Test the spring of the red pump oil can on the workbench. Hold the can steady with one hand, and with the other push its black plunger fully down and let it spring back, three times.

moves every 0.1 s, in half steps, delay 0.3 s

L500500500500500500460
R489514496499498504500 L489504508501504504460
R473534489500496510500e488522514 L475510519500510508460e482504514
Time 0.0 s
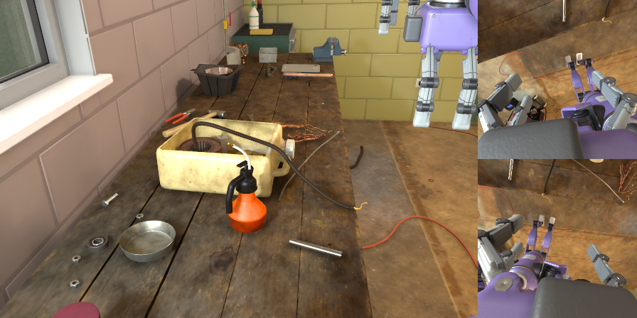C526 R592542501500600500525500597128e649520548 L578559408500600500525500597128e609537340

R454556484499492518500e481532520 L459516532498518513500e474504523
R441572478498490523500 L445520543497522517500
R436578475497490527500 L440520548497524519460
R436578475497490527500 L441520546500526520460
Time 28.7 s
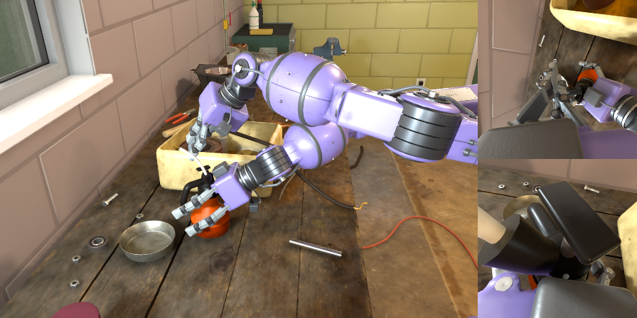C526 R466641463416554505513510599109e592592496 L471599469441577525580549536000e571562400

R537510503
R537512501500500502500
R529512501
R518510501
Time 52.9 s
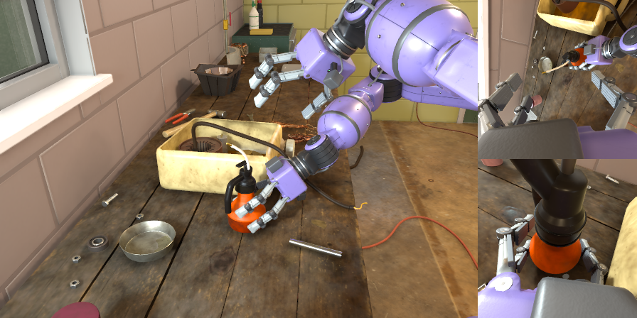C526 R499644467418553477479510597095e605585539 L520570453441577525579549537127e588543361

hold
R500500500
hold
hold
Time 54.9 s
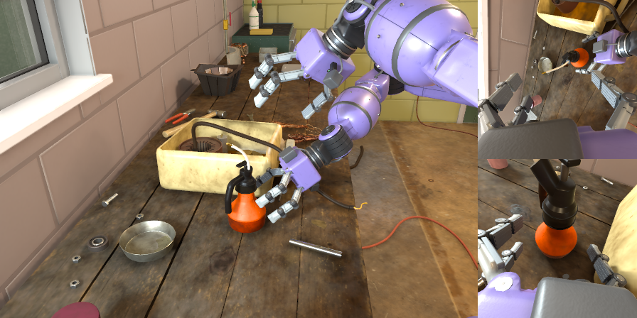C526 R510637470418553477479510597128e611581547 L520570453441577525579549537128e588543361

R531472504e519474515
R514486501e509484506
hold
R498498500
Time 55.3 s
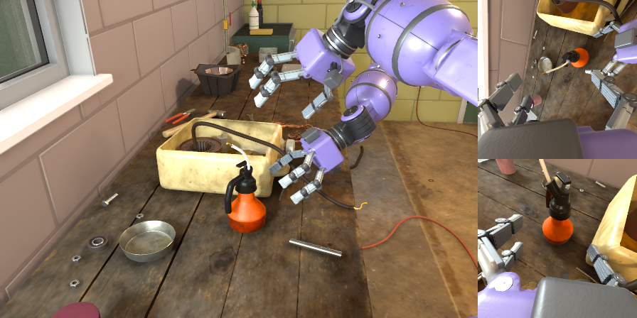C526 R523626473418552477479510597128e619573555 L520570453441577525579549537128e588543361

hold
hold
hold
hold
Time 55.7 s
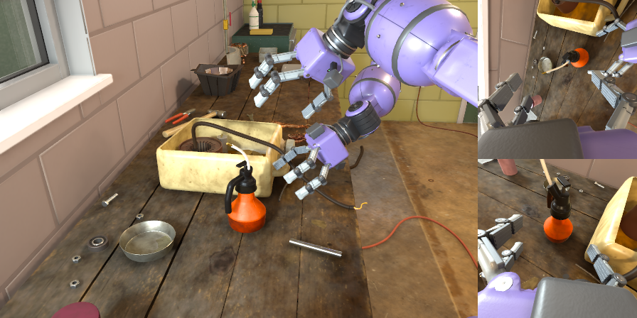C526 R524625473418553477479510597128e620571556 L520570453441577525579549537127e588543361

hold
hold
hold
hold
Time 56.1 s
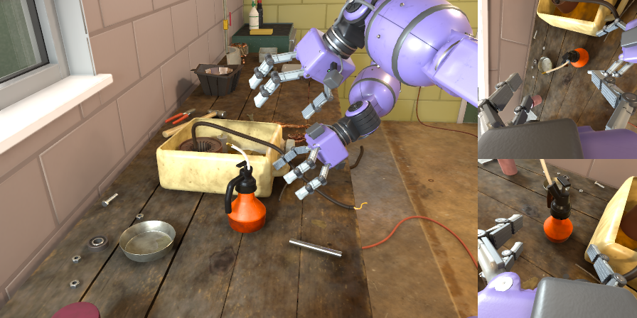C526 R524625473418553477479510597128e620571556 L520570453441577525579549537128e588543361

hold
hold
hold
hold
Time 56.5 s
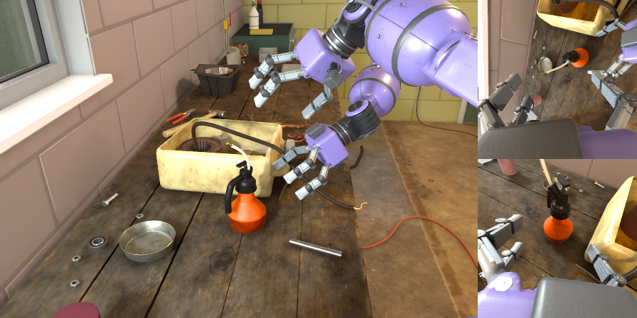C526 R524625473418553477479510597128e620571556 L520570453441577525579549537128e588543361

hold
hold
hold
hold
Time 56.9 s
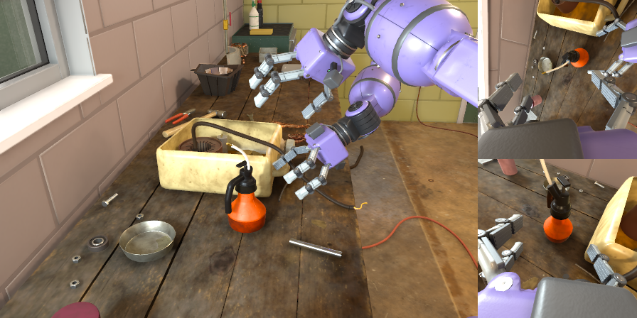C526 R524625473418553477479510597128e620571556 L520570453441577525579549537128e588543361

done
